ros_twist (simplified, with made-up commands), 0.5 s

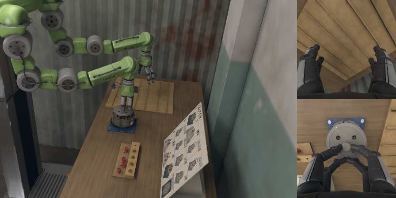R 542 -17 107, -1 0 -100, 0 100 0, 15, tips 18 -15 145, 18 16 146, -18 5 142, -18 -5 141. L 593 342 121, 0 0 -100, -71 71 0, 126, tips 18 76 146, 18 -76 146, -18 -71 147, -18 72 147. Base. Camera 716 -1354 975, -4 86 -51, 99 9 8

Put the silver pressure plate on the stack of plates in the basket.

right_twist: {linear: {x: 0.001, y: 0.000, z: -0.012}, angular: {x: 0.00, y: 0.00, z: 0.00}}
right_gripper: {position: 0.001}
right_thumb: {thumb_x: 0.000, thumb_y: -0.002, thumb_z: 0.002}
right_index: {index_x: 0.000, index_y: 0.000, index_z: 0.000}
right_middle: {middle_x: 0.000, middle_y: 0.000, middle_z: 0.000}
right_ring: {ring_x: 0.000, ring_y: 0.000, ring_z: 0.000}
left_twist: {linear: {x: 0.000, y: 0.000, z: 0.000}, angular: {x: 0.00, y: 0.00, z: 0.00}}
left_gripper: {position: 0.126}
left_thumb: {thumb_x: 0.000, thumb_y: 0.000, thumb_z: 0.000}
left_index: {index_x: 0.000, index_y: 0.000, index_z: 0.000}
left_middle: {middle_x: 0.000, middle_y: 0.000, middle_z: 0.000}
left_ring: {ring_x: 0.000, ring_y: 0.000, ring_z: 0.000}
cmd_vel: {linear: {x: 0.000, y: 0.000}, angular: {z: 0.000}}
